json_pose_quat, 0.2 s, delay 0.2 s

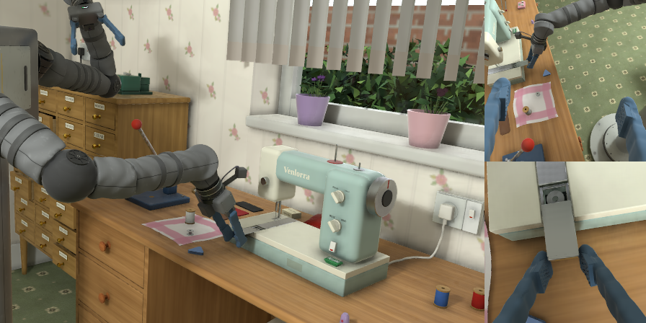R 666 -7 49, 40 35 -84, 66 -75 0, 32. L 236 256 514, 44 -65 -61, -89 -37 -25, 124. Camera 635 -1265 527, 3 98 -21, 100 -1 7
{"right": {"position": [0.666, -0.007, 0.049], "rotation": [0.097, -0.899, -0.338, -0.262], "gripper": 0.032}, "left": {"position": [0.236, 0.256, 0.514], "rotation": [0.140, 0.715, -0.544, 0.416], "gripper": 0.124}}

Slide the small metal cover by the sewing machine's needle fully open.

{"right": {"position": [0.655, -0.015, 0.051], "rotation": [0.098, -0.898, -0.338, -0.263], "gripper": 0.025}}
